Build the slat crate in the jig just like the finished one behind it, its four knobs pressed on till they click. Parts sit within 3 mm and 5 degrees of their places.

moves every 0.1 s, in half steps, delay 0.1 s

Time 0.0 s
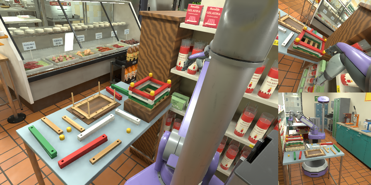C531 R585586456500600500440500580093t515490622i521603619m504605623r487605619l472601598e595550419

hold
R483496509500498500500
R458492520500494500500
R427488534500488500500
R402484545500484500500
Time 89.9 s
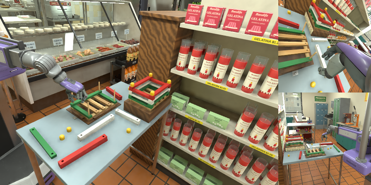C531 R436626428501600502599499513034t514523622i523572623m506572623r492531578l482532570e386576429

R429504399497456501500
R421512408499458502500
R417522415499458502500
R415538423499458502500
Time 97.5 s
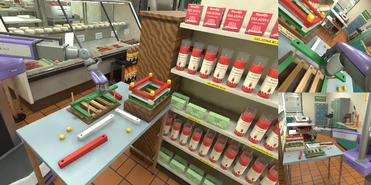C531 R463630461500600499580500441019t516531622i524565623m507565623r492528565l483531556e413579475

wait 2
R497498498
R496500500498498499500
R496504500
R496508500
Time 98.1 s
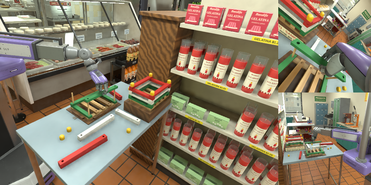C531 R463630461500600499581499441019t516531622i524565623m507565623r492528565l483531556e413579474

R497510498
R498512499
R498512499
R498510499
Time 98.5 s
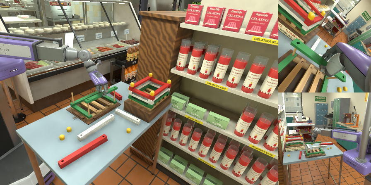C531 R463632461500600498581499441019t516531622i524565623m507565623r492528565l483531556e413581474

R497506498
hold
R498500499
Rt502516495m499489496r500501498
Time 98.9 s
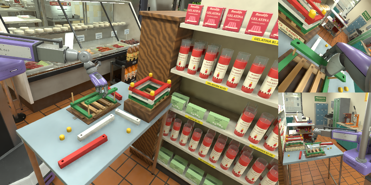C531 R463634461500600498581499441019t516531622i524565623m507565623r492528565l483531556e413582474

hold
R497502498
R497524498
R498550499
R498574499
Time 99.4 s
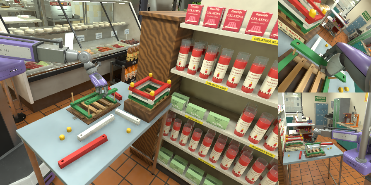C531 R463635461500600498581499441019t516530622i524565623m506564623r493528564l483531556e413584474

R498580499
R497570498
R498552499
R498528499
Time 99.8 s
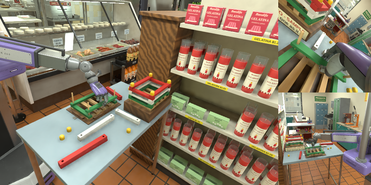C531 R463650461500600498581499441019t516530622i524565623m506564623r493528564l483531556e413596474

R498510499
hold
hold
hold
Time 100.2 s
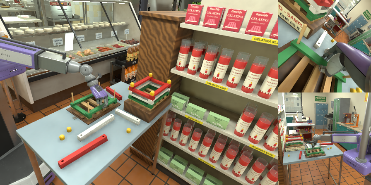C531 R463654461500600498581499441019t516530622i524565623m506564623r493528564l483531556e413599474

R498498499t501509497i500496499m500495498
R498500499t501500500i500501500m500501500r500499500
Rt500499500r500499500
Rr500500499
Rt500499500i500501500m500501500r500501500
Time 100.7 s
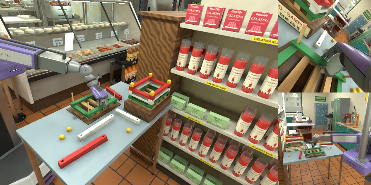C531 R463654461500600498581499441023t516528622i524566623m506566623r493528564l483531556e413599474

hold
Rt500495500i500505500m500505500l500500501
R498496499i500505500m500505500r499501506l499500505
R498478499t499496500l500499507
R498458499i500501500l500501507
R498436499r500501503l500501504
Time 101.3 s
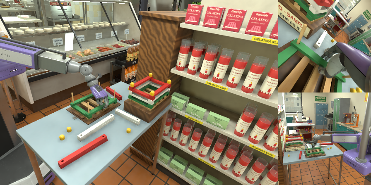C531 R463653461500600498581499441032t516524622i524571623m506571623r492529569l483530561e413599474

R498426499r500501503l500501503
R497426498r500501503
R497436498r499501503l500501502
R498460499r499501503l500501502
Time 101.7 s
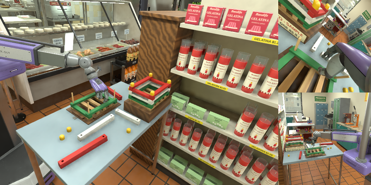C531 R463641461500600498581499441033t515523622i524571623m506571623r492530574l482531565e413588474

R498482499l500501502
R498496499r500500502l500501502
Rl500500504
hold
Rl500500502 B503503500
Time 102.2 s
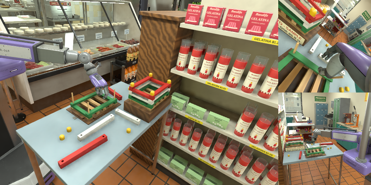C531 R463636461500600498581499441033t515523622i524571623m506571623r491531578l482532569e413584474

B511511500
B520520500
B524523500
B519518500
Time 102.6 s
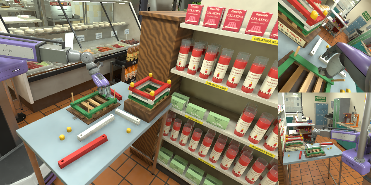C531 R468635463501600499581499441033t515523622i524571623m506571623r491531578l482532570e418584477

hold
hold
hold
hold
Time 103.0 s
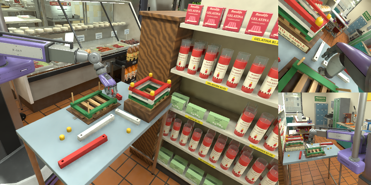C531 R474636466500600498581499441033t515523622i524571623m506571623r491531578l482532570e424584479

hold
hold
hold
R509492489500486500500
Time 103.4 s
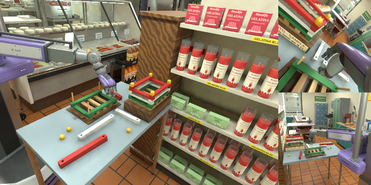C531 R474636466500600498581499441033t515523622i524571623m506571623r491531578l482532570e424584479

R521486480500470500500
R528484472500460500500
R529484473501458498500
R529482473501460498500
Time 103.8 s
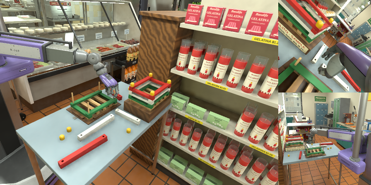C531 R478634463500600498589499455033t515523622i524571623m506571623r491531578l482532570e426583473

R529482473501460498500
R528482472500458500500
R529482470500458500500
R529482470501460498500
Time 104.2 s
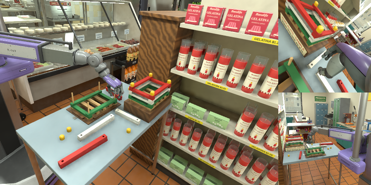C531 R484631458501600499598499480033t515523622i524571623m506571623r491531578l482532570e430580463

R529486470503460499500
R529492470503458499500
R529496473500458500500
R528504472500460500500
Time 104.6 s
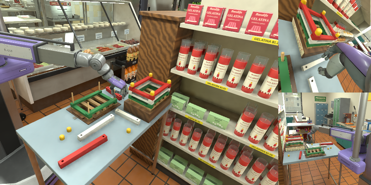C531 R489629453501600500600499507033t515523622i524571623m506571623r491531578l482532570e437578451

R527514474500460500500
R522524478500460500500
R518530480500458500500
R513534485500458500500
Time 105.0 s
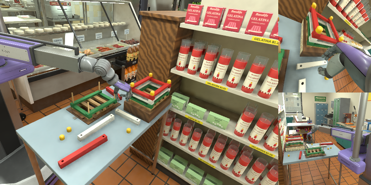C531 R495632448501600500594499533033t515523622i524571623m506571623r491531578l482532570e445581441

R510538487500458500500
R507538492500460500500
R504540493502460501500
R503540495502460501500
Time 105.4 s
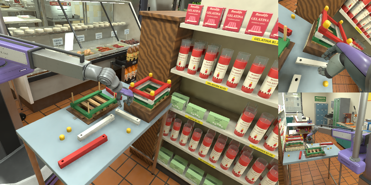C531 R498639446501600500582500558033t515523622i524571623m506571623r491531578l482532570e452587434

R500540496500460500500
R499540497500460500500
R498536499500462500500
R499522497502474501500
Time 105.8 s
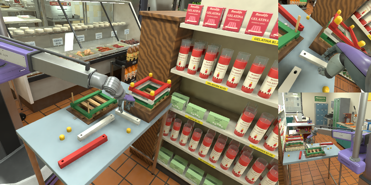C531 R498647445500600500564500577033t515523622i524571623m506571623r491531578l482532570e459594429

hold
R497500498500498500500
hold
hold
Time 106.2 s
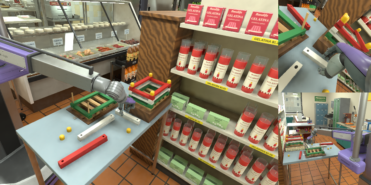C531 R499650445500600500554500584033t515523622i524571623m506571623r491531578l482532570e462597427

R498508499
R498518499
R498524499
R497520498
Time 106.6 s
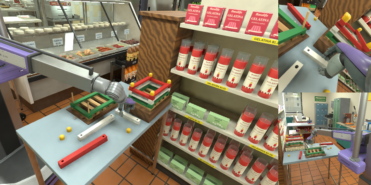C531 R498652445500600500554500584033t515523622i524571623m506571623r491531578l482532570e462599427

R497514498
R497510498
R496506495
R492502491
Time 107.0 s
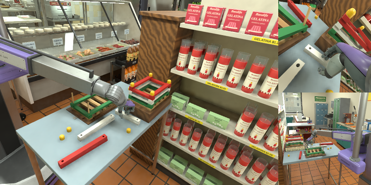C531 R498656445500600500554500584033t515523622i524571623m506571623r491531578l482532570e462602427

R489502487
R489500487
R492494493m500499499
R498486499
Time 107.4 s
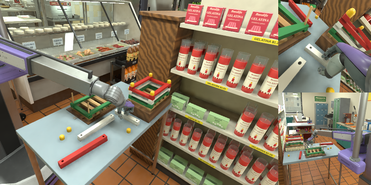C531 R497656443501600500554499584034t515523622i524571623m506572623r491531578l482532570e461602425

R506478510
R512474519
R516476525
R516478525
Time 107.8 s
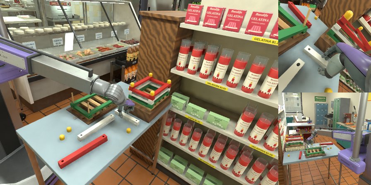C531 R498653445500600500554500584033t515523622i524571623m506571622r491531578l482532570e462599426

R509486517
hold
hold
R498498499
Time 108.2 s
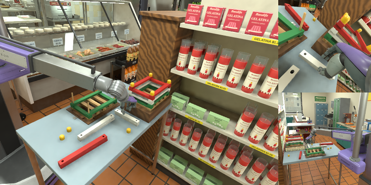C531 R501651448500600500554500584033t515523622i524571623m506571622r491531578l482532570e464597429

hold
R498510499500504500500
R498528496500508500500
R496542495500508500500
R496542495
R497528498
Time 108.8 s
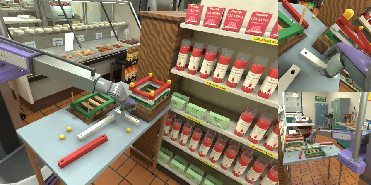C531 R501655448500600500557500582033t515523622i524571623m506571622r491531578l482532570e464601429

hold
hold
R498498499
hold
Rt500503499i500499500
